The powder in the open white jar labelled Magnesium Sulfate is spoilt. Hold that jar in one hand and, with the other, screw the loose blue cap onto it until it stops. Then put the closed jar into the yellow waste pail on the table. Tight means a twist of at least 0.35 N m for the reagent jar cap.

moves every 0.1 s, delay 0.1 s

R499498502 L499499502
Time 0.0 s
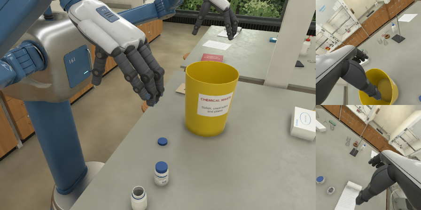C534 R476569371499600500592501462136t521485675i530648677m506649678r482650673l460647646e361577366 L557581511499600501408499539136t521516675i530352677m506351678r482350673l460353646e505575619

hold
R499499502 Li501500500m501500500r500515502l500503502
Li503500500m502500500r500559491l502532509
Lm503500500r502584458l508576494
Li503499500r504572424l510587455
Lr502533433l507555431
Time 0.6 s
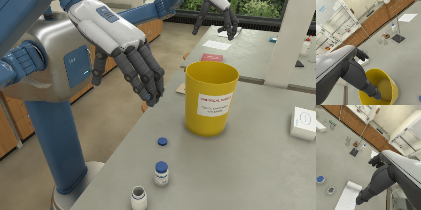C534 R476569371499600500592501462136t521485675i530648677m506649678r482650673l460647646e361577366 L557581511499600501408499538136t521516675i533351677m509351678r484437631l468429639e505575619

Lr501506464l502516447
hold
Lr501500497
Ll501499498
Ri501500500m501500500r500485502l500497502
Ri503500500m502500500r501441491l502469509
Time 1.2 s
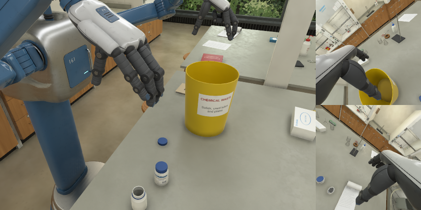C534 R476569371499600500592501462136t521485675i530648677m506649678r482649673l460647646e361577366 L557581511499600501408499539136t521516675i534352677m509351678r486443594l470445585e505575619

Rm503500500r502416458l508424494
Ri503501500r503428424l510413455
Rr502467434l506445432
Rl502485450
Rr501500491l500501478
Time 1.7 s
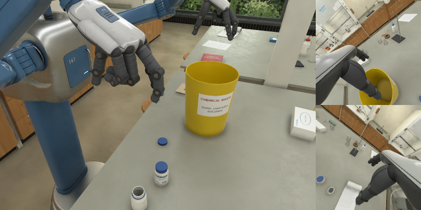C534 R476569371499600500592501462136t521484675i534649677m509649678r485557599l469553597e361577366 L557581511499600501408499539136t521516675i534352677m509351678r486443594l470444585e505575619

Ri500499500r501500497l501501494 Li500501500
R498506504t500504501i500496501m500496500l501500496 L494505500500499500500t500496501i500504501m500504500
R495517508t500507502i500494501m500493500 L487514497500497500500t500493501i500507500m500507500
R492531511t500510501i500494499m500490500 L479526493500494500500t500490501i500506499m500510500
R489541514t500510500i500496498m500489500 L472535490500493500500t500490501i500506499m500511500
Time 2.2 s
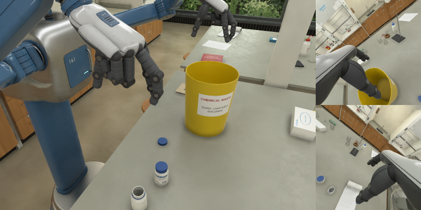C534 R475574373499600500592501462131t521489677i533638680m509644678r486557594l470555585e357581364 L554586510499600501407499535130t522510676i534360679m509356678r486443593l470444585e505577619

R488548515t500511500m500489500 L468541488500492500500t500490500i500507499m500511500
R488549515t500510500i500496499m500489500e477519495 L468542489500492500500t500490500i500509500m500511500e504516493
R489546514502504496500t500510500i500493500m500489500e472518496 L471540490500492501500t500489500i500510500m500511500e504514491
R489542513505509491500t500504500i500490500m500495500e466519498 L474537492500493501500t500489500i500510500m500511500e504513490
R488539512507512488500t500504500i500495500m500496500 L476534493500494501500t500489500i500511500m500511500e504514489
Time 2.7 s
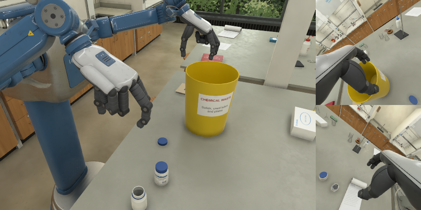C534 R470600380503600501591497458101t522506677i533630678m509626678r486557594l470555585e341591362 L538607503500600500402500521099t522494677i533373678m509374678r486443593l470444585e507585618

R488538511507513488500t500499500i501500500m501500500 L477533494501494501500t500490500i500505500m500505500e504513488
R488538511507513488500t500508500i500498500m500495499r500500498l500500498 L478533494501494501500t500497500i500505500m500505500e503506488
R489539511507513487500t500501500i500498500m500499500r500500499l500500499 L479535494500494501500t500497500i500504500e501498490
R490540511506513487500t500504500m500498500 L479535494500493501500t500498500i500503500l500500499e502501489
R490539510506512488500t500498500i500499500m500502501r500500501 L479534495500493501500t500485499i500507500m500507499r500500497l500500497e502499487
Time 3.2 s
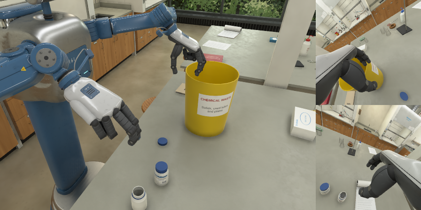C534 R465622385528596509575484436093t522510677i533625678m509623678r486557593l470555584e319599365 L527626500500600500400500509079t522484677i533384678m509383678r486443593l470444585e508588614

R492539508507512488500m500501500l501500501 L480535495500494501500t500499500i500501500m500501500r500500501l501500500e502499487
R494540506507513487500 L481536496500494501500r500500501l501500501e502502486
R497540504506513487500 L481537496500494501500i500497500e502500485
R499540501506513488500 L482536497500494500500e502502483
R499540501506513488500 L483536497501493500500e503508480
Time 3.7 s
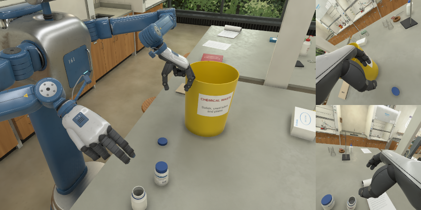C534 R463643388551585510554477419094t522509677i533624678m509624678r486557594l470555585e309602367 L516646496500600499400500496075t522482677i533385678m509385678r486443594l470444585e509587607

R499541502506513488500 L483537497501493500500e503505481
R498540504506513488500 L484537498500494500500e502504482
R496540507506513488500 L485537499500494500500e502510482
R495541510506513487500 L486539500500494501500e502519482
R494541511506513487500 L488539499500494501500e502519482
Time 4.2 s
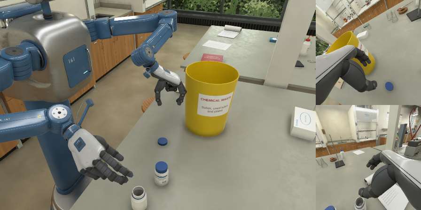C534 R463664389571571504527478406094t522509677i533624678m509624678r486557594l470555585e314608366 L508667495500600500401500484076t522482677i533385678m509385678r486443594l470444585e510593598

R492541513506513488500 L489539500500493500500e501508480
R490542515506513488500 L490539501500493500500e500508479
R490534513505511491500 L493531502500495500500e500513486
R494519509503507495500 L496517501500497500500
R496509506501504498500 L498508502
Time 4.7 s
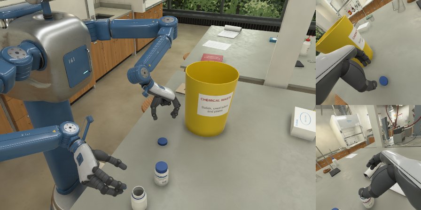C534 R459684395584554494503485401094t522509677i533624678m509624678r486557594l470555585e326620365 L504686494500600500404500473076t522482677i533385678m509385678r486443594l470444585e510599591

R496506505501503498500 L498505502500499500500
R496507505501502498500 L498506502500499500500
R496508505501502498500e505512502 L498507502500499500500
R497507505501502498500e501518504 L498508501500499500500
R496507504501503498500e498522505 L498507501500499500500
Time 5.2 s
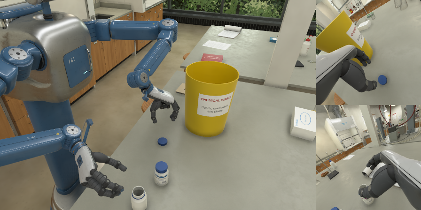C534 R457688397586551491498487401094t522509677i533624678m509624678r486557594l470555585e328626365 L503690494500600500404500471076t522482677i533385678m509385678r486443594l470444585e510601589

R496507504501503498500e497523506 L498506502500499500500
R496507505501502498500e496522507 L499506502500498500500
R495507506501503497500e496523507 L499507502
R495508506501503497500e495526509 L499509502500499500500
R495510506501503497500e493528510 L499510502500498500500
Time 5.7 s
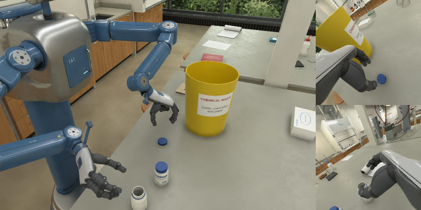C534 R456692399587548488492489401094t522509677i533624678m509624678r486557594l470555585e324637369 L502694494500600500405500469076t522482677i533385678m509385678r486443594l470444585e510604588

R494510505501503496500e492529513 L499510502
R494510505501504496500e491529513 L499510502500498499500
R494510506502504496500e492529514 L499509502
R495511506502504496500e491529515 L498510502500498500500
R494511505501504496500e490529516 L498510502
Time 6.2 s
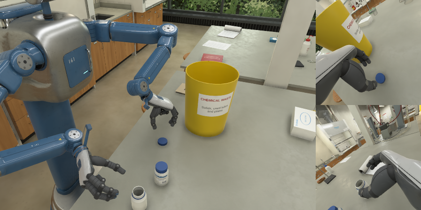C534 R453698401589543484485493401094t522509677i533624678m509624678r486557594l470555585e319651376 L502700495500600500406500466076t522482677i533385678m509385678r486443594l470444585e510608587

R495513506501504496500e488534521 L499512503499498500500
R495517506502505495500e484544530 L500517503499498500500
R495520505503507494500e482548537 L501519503500498500500
R495519504502506494500e485540534 L500518503
R496515502501504496500e489528526 L501513503
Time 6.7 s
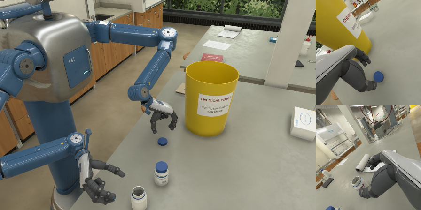C534 R451707402590536477476499403094t522509677i533624678m509624678r486557594l470555585e310671391 L502709495500600500407500462076t522482677i533385678m509385678r486443594l470444585e509614586

R498508502e495516515 L500507502
L500502502
hold
hold
hold
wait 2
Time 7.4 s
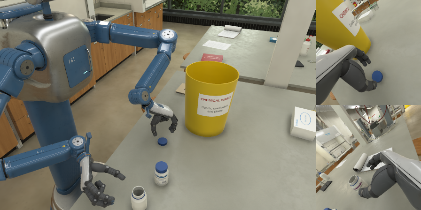C534 R450710403591534475474500403094t522509677i533624678m509624678r486557594l470555585e308675394 L503712496500600500407500462076t522482677i533385678m509385678r486443594l470444585e509615586

L499499501
hold
R499498502 L498498502
R499497503
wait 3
R508504499e503513510 L500506502500499500500
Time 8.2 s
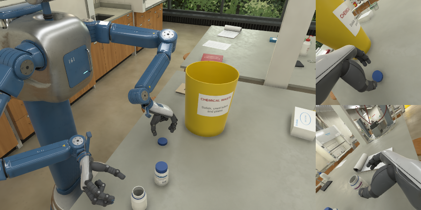C534 R450709403591534475474500403094t522509677i533624678m509624678r486557594l470555585e308675394 L502712496500600500407500462076t522482677i533385678m509385678r486443594l470444585e509615586

R517509498e505524520 L500513503
R523513497e507532529 L500520504
R526513496e508536535 L501522504
R528514495e511537539 L500523503
R527513495500501500500t500501500i500498500m500498500e513535539 L499522502t500497500i500502500m500502500
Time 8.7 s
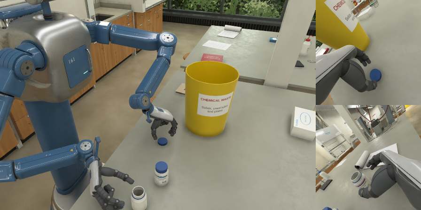C534 R463716400591534476474500403094t522509677i533624678m509624678r486557594l470555585e311691409 L503722497499600500408500462076t522482677i533385678m509385678r486443594l470444585e508621585

R522510495t500504500i500495500m500495500e513529535 L500518501t500495500i500505500m500505500
R516507497i500495500e511523529 L499514501t500490499i500504500m500504499r500500499l500500499
R511504498t500504500i500495500m500495500e509516522 L499508501499500499500t500499500i500501500m500501500r499500500l500501500
R507502499t500504500e507512517 L499505501t500499500i500501500m500501500l500501500
R504500500r500500499l500500499 Lt500503500r500500501l500500501
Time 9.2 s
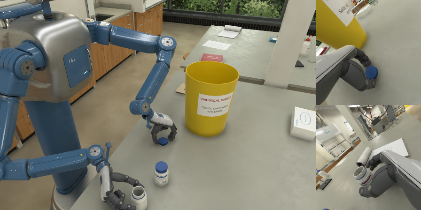C534 R472720398591534475474500403083t522514677i533618678m509618678r486557594l470555585e316701423 L503729497500600500408500462065t521475676i533389678m509388678r485443593l470445585e507624584

Rt500513499i500493500m500494499r500501496l500501497
R500499501t500501500i500499500m500499500r499500500l500501500 Lt500504500
Rt500506500i500496500m500496500r499500500l501500500 Lt500500501i500502500l501500499
Rt501517498i499490499m500490499r500500498l500500498 Lt500496501i500505500m500504501
Rt502532494i499482498m500483497r500500496
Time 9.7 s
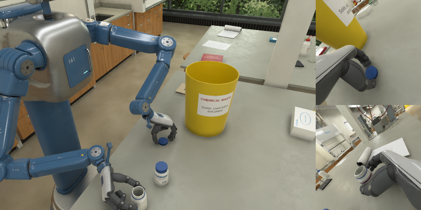C534 R473720398591534475474500404067t522524677i533611678m509612677r486557592l470556583e316701424 L503729497500600499408500462063t521475677i533391678m509390678r486443594l470445585e507624584

Rt502536492i499481497m500482496r500500496l501500496 L499504502t500496500i500505500m500505500
Rt502531492r500500496l501501496 Lt500495500i500505500m500506500
Rt502535491i498479496m499480495r500501496 Li500505500
Rm499480495r500501496l501501497 Lt501495500i500505500m500505500
Rt503535491r500501496l500501497 Lt501494500i500505500m500505500
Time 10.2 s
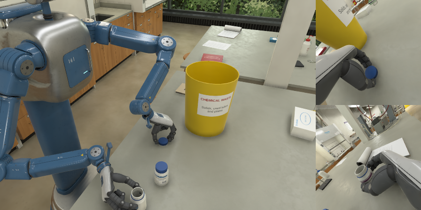C534 R473720398591534475473500404058t522528676i533607678m509608677r486557586l470557577e316701424 L503729496500600499408500462056t521474677i533399678m509395678r486443594l470445585e507624584

Rr500501496l500501497 Li500505500m500505500
Lt501498499i500501500m500505500
Rt503537490r499501497l500501497 Lm500505500
Lm500505500
Rr499502498l500501498 Lt501498500m500505500
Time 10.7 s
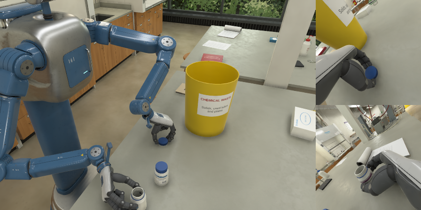C534 R473720398591534475474500404058t522528676i533607678m509607677r486558581l469559573e316701423 L503729497500600499408500462052t521475676i533401678m509402678r486443594l470445585e507624584

Lm500505500
Lm501500500
Lt501484498i500507499m500505498r500500498l500500498
Lt502469494i499514497m500512496r500500496l500500496
Lt504458489i498520495m499517493r500500496l501500496
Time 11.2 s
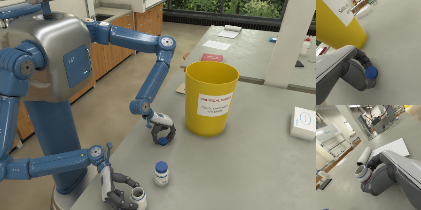C534 R473720398591534475474500404058t522528676i533607678m509607677r485560580l469560572e316701423 L503729497500600499408500462048t521472677i534402678m509404678r486443592l470445583e507624584

Lt503461490r500500496l501499496
Lt504460489i497520494m499519493r500500496l501499496
Lr500500496
Lr500499496l500499497
Lr500499496l500499497
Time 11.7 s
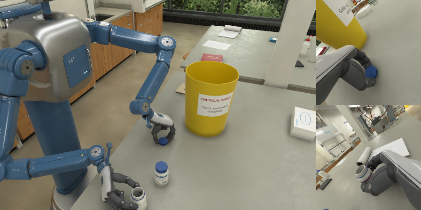C534 R473720398591534475474500404058t522528676i533607678m509607677r485560580l469560572e316701424 L503729496500600499408500462046t521471676i534403678m508405677r486443586l470443577e507624584

R499498502 L499503502
R498491504 L499499502r499499496l500499497
R497483507 L499494502
R496477516500499500500 L499487502
R495476526500498500500e500501502 L499480501500499500500i498520495r500498498l500499499e502488499
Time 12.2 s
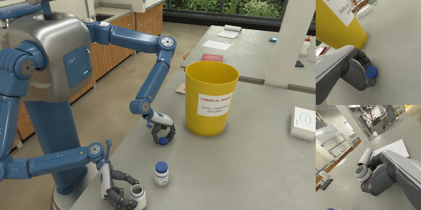C534 R472715401591534476474500403058t522528676i533607678m509607677r485560580l469560572e315702424 L503727497500600500408500462046t521471677i534403678m508405677r486442581l469442573e508624585

R496478537500495499500e499500502 L498476501e502486498
R497483544500492499500e497500502 L498474501501498500500e502486499
R499488548500490500500e497501503 L499474501r499498499e502487500
R501492548500489499500e498503505 L499474500e502487500
R502496549500489499500e500504506 L498474501500499500500e502488500
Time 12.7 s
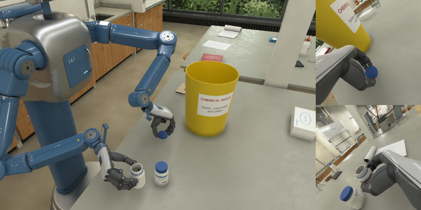C534 R471707424593534488487500401058t522528676i533607678m509607677r485560580l469560572e314702426 L502714496500600500409500460046t521471677i534403678m508405677r485439579l469441572e509616585

R502498550500489499500e502504507 L497473501500498500500e501488500
R503499549499490500500e504504507 L495474500e501488498
R505501549500489500500e506505508 L494474499501499500500e501487496
R506503549500489499500e507506508 L492475498501499501500e500479492
R506504548500489499500e508506508 L490476497500499501500e500473489
